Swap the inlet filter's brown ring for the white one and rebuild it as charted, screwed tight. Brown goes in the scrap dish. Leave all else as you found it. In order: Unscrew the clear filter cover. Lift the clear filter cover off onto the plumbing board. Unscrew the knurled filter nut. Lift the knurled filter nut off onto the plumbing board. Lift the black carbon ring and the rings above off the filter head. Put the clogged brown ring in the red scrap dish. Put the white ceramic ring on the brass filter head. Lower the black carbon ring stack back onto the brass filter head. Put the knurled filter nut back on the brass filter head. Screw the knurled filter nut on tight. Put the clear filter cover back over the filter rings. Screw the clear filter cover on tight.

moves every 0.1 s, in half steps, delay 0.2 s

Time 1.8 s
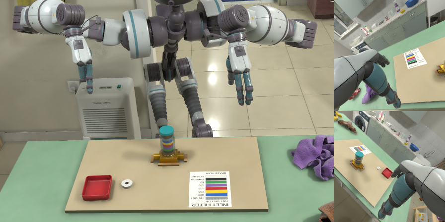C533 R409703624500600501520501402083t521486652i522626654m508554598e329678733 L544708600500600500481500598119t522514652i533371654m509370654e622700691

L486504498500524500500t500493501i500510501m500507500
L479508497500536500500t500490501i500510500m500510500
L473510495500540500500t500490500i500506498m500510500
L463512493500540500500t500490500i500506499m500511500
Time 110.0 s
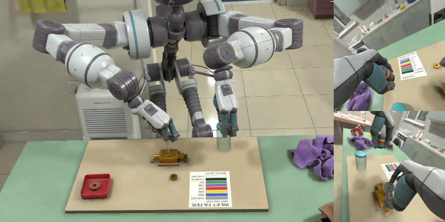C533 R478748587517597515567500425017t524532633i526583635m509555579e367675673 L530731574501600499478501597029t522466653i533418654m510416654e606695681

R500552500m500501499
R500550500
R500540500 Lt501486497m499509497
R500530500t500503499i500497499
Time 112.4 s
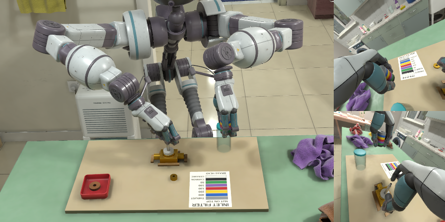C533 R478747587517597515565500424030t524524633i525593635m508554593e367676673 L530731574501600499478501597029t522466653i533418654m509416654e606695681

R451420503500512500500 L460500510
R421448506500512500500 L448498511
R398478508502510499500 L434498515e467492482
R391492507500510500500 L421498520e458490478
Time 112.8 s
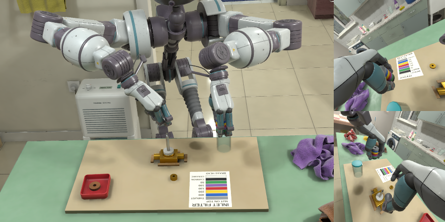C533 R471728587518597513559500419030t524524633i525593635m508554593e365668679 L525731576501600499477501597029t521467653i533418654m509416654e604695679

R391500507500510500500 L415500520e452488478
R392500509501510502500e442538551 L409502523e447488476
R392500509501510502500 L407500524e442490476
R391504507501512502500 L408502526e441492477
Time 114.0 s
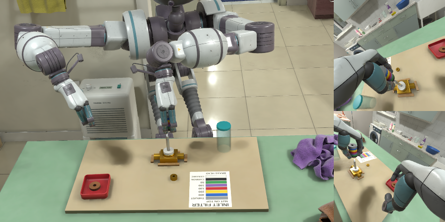C533 R410726591522597508538499408030t524524633i525593635m508554593e334689709 L478732587501600499478501597029t521467653i533418654m509416654e575690668

L502516499
hold
hold
hold
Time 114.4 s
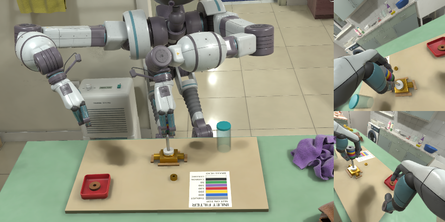C533 R408726591521597508537500407030t524524633i525593635m508554593e333690710 L478736587501600499477501597029t521467653i533418654m509416654e574692667

hold
hold
R500500500 L500504500
L501508502
L501510502
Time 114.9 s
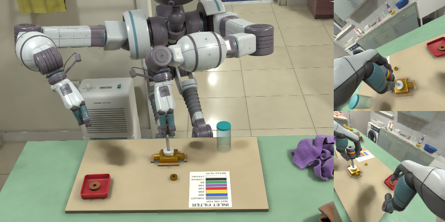C533 R408726591521597508537500407030t524524633i525593635m508554593e333690710 L478736587501600499478501597029t521467653i533418654m509416654e574692667

L500510500t501486496i500505499
L500510500
L500510500
L500510500
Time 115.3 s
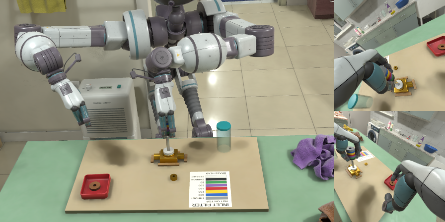C533 R408726591521597508537500407030t524524633i525593635m508554593e333690710 L478737587501600499477501597029t521467653i534418654m509416654e575693667

L500510500
L500510500e503500501
L500510500e503500501
hold
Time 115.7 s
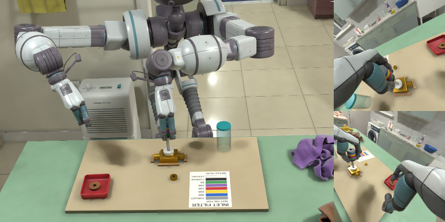C533 R408726591521597508537500407030t524524633i525593635m508554593e333690710 L478740587501600499478501597029t522466653i534418655m509416654e575695666

hold
hold
hold
L500510500
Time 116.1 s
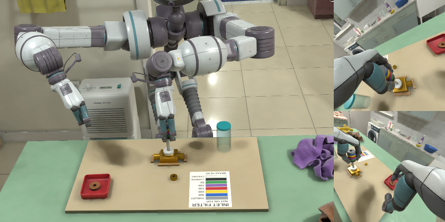C533 R408726591521597508537500407030t524524633i525593635m508554593e333691710 L478741587501600499478501597029t522466653i534418655m509416654e575695666

L500524500
L500536500
L500542500
L500544500e504518498
L500544500e504518498
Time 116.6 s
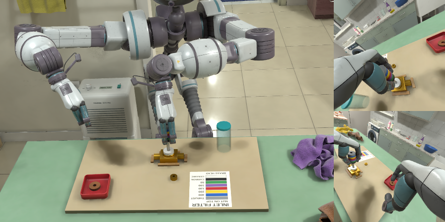C533 R408726591521597508537500407030t524524633i525593635m508554593e333691710 L478745587501600499478501597029t522466653i534418655m509416654e575697666

L500536500e504518498
L500530500t501490498i499504499m500507497e501518497
L500516500t500497499i500501499m500503499e503504501
L500512500t500501500i500499500m500499500
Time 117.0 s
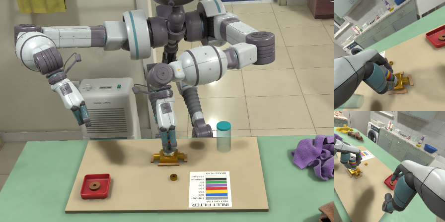C533 R408726591521597508537500407030t524524633i525593635m508554593e333691710 L478754587501600499478501597029t522466653i534418655m509416654e576702666

hold
Li500499500m500499500
Lt500501500i500499500m500499500
L500500500t500503500i500497500m500497500
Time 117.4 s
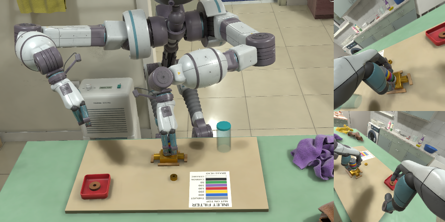C533 R408726591521597508537500407030t524524633i525593635m508554593e333690710 L478757587501600499478501597032t522469653i534417655m509414654e576703665

Lt500507500i500492500m500493500
L501496502500494500500t500509500i500490500m500492500
L500492500500490500500m500495500
L498484501500486500500t500503500
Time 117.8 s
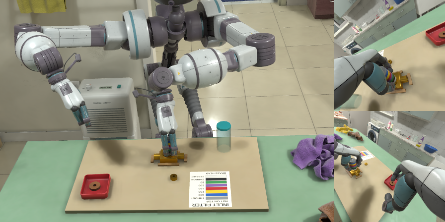C533 R408726591521597508537500407030t524524633i525593635m508554593e333690710 L478757587501600499478501597039t522472653i534413654m509411654e576703665

L498474501500486500500i499499500
L500452500500486500500
L500432500500486500500e483464501
L499418498500486500500e479454503
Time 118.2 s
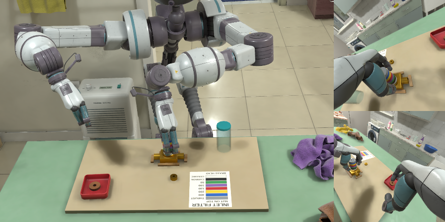C533 R408726591521597508537500407030t524524633i525593635m508554593e333690710 L478754587501600499469501595052t522478653i534406655m509406655e574701665

L498416496500488500500t500499500i500501500m500502500e476448505
L503426470500486500500t500495500i500505500m500505500
L509452438499486498500m500505500
L513482410501486497500t500496500i500505500m500505500
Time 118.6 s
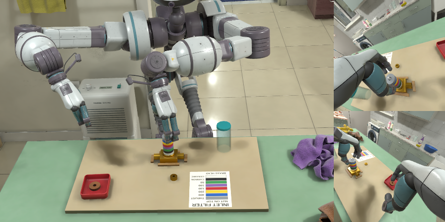C533 R408726591521597508537500407030t524524633i525593635m508554593e333691710 L478738587500600500460501592051t522478653i533406654m509406655e570692666

L513496397500486500500t499500500i501500500m500501500
L513520401498486501500t500496499i500502499m500502499e440514491
L511542415497486499500t500499500i500501500m500501500e441522492
L508572447497488499500t500499500m500501500e462538489
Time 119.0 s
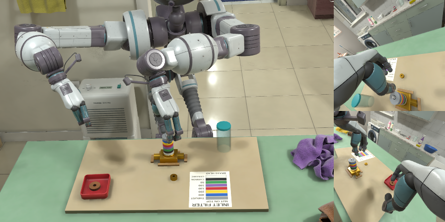C533 R408726591521597508537500407030t524524633i525593635m508554593e333691710 L480732571501600501451500587041t522473653i534412654m509412654e558691664

L502596477497488499500t500494499i500503500m500503499e485548492
L502604495497486499500t500499500i500501500m500500501
L499590498497486499500t500497500i500502500m500502500
L500570500497486499500t500502501i500499501m500499501
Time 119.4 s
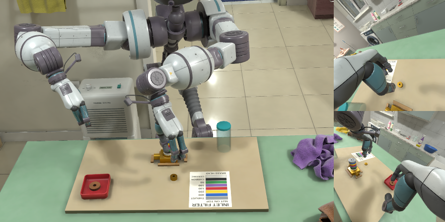C533 R408726591521597508537500407030t524524633i525593635m508554593e333691710 L482745559501600501443500582037t522471653i534413654m509414654e550698662

L501548502498486501500t500502501i500499500m500499500
L501524502
Lt500501500
hold
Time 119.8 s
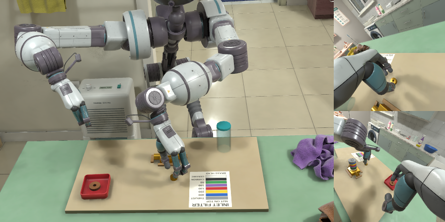C533 R408726591521597508537500407030t524524633i525593635m508554593e333690710 L482760559501600500435501576036t521470653i534413655m509414655e548706660

hold
L498510501t500498500m500502500
L498520501t500499500m500501500
L498526501t500495499i500502500m500502499
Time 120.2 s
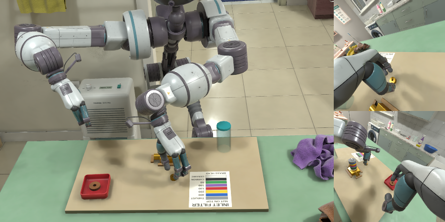C533 R408726591521597508537500407030t524524633i525593635m508554593e333690710 L482761559500600499434501575038t521471653i534413654m509413655e548707660

L500522500t500499500i500501500m500502500
L500518500t500496500i500504500m500505500
L500512500i500504500e497498499
L500506500t500496500i500504500
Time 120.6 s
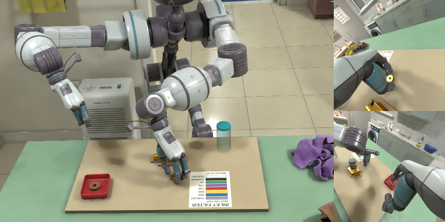C533 R408726591521597508537500407030t524524633i525593635m508554593e333690710 L481766559500600499434501575033t522468653i534414654m509416654e548709660

Lt500499500i500499500
L502506499t500494499i500502500m500503499
Lt501489497i499505499m500506498
hold
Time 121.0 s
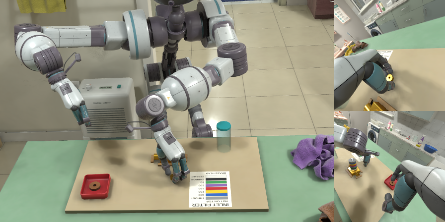C533 R408726591521597508537500407030t524524633i525593635m508554593e333690710 L481766559500600499434501575027t521466653i534417654m509419654e547709660

L502502499499498498500
L502500499499496498500t500494499i500502499m500503499
Li500503499
L500500500502496499500
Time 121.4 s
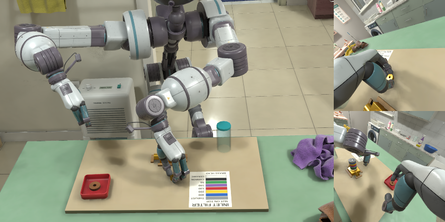C533 R408726591521597508537500407030t524524633i525593635m508554593e333690710 L482766559501600499433501575017t522460651i533421654m509423653e548709660

L500500500500496500500t500494499m500504500
L499500498500496500500
L500494500t500494499i500504500m500504499
L498490501500496500500t500492498m500505498
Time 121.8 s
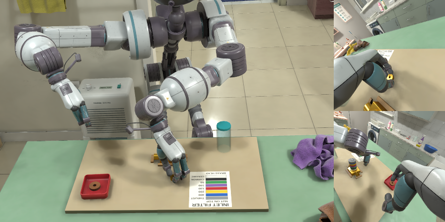C533 R408726591521597508537500407030t524524633i525593635m508554593e333690710 L482766559501600500431501573016t522459652i533422653m509424654e546709660

L500484500500484500500i499504499
L500482500500472500500t500491498i499504499m499506498
L498488501499478498500
L498496501
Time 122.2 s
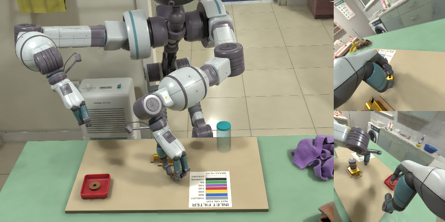C533 R408726591521597508537500407030t524524633i525593635m508554593e333690710 L482764559500600500426500567016t522460652i533423654m509424654e544708660

hold
hold
L500486500500486500500i499505499
L499470503500470500500
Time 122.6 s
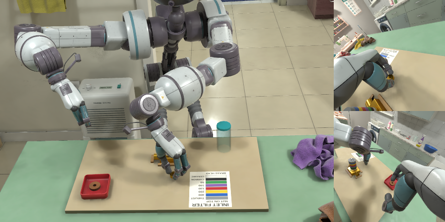C533 R408726591521597508537500407030t524524633i525593635m508554593e333690710 L482763559501600499421501562015t522459653i533422654m508425654e540708660

L494450511500462500500
L496436520500462500500
L497420530500462500500e456460510
L497412537499462498500e454450511
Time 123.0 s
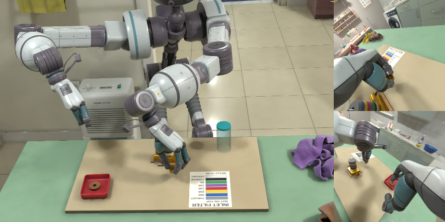C533 R408726591521597508537500407030t524524633i525593635m508554593e333690710 L481756561501600500411501545015t522459653i533423654m508425654e533706661

L495406540501462497500e453446518
L492410544502464499500e450426521
L492420548502464499500e460404532
L493430556502466499500e468396535
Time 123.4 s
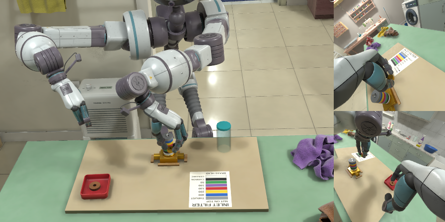C533 R408726591521597508537500407030t524524633i525593635m508554593e333691710 L480738568501600500402501519015t522459653i533423654m508425654e524697663

L493452565500466500500e479404534
L494480571502464499500e489422534
L496498557502462499500e480444527
L499514536503462501500e465474519
